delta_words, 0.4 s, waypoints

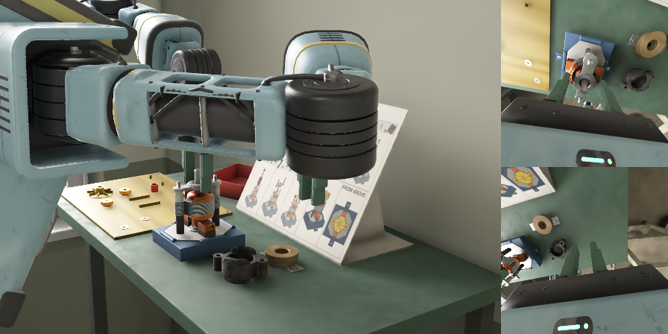R 96 338 1019, 0 100 0, 53 0 -85, 22. L -97 382 1229, -1 100 1, 54 1 -84, 53. Base. Camera 500, 0 28 96, 100 0 0

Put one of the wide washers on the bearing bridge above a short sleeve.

R right 0 L left 6 up 41 away 2 B500500500
